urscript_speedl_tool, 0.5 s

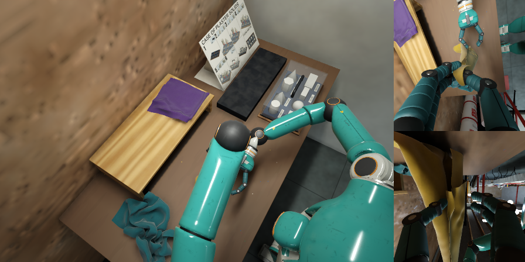R 81 989 337, -56 29 -78, 82 4 -57, 43, tips 0 -31 145, 12 30 146, -12 29 146. L 41 711 321, -7 97 21, 59 21 -78, 0, tips 0 0 143, 12 -4 147, -12 -4 148. Base. Camera 1121, -3 86 51, 100 4 0

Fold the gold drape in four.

speedl(in_tool([-0.001, 0.002, 0.004, 0.00, 0.00, 0.00]), a=5) # right
rq_move(166) # right
set_thumb([0.000, 0.000, 0.000]) # right
set_index([0.000, 0.000, 0.000]) # right
set_middle([0.000, 0.000, 0.000]) # right
speedl(in_tool([0.000, 0.000, 0.000, 0.00, 0.00, 0.00]), a=5) # left
rq_move(255) # left
set_thumb([0.000, 0.000, 0.000]) # left
set_index([0.000, 0.000, 0.000]) # left
set_middle([0.000, 0.000, 0.000]) # left
set_base([0.000, 0.000, 0.000])
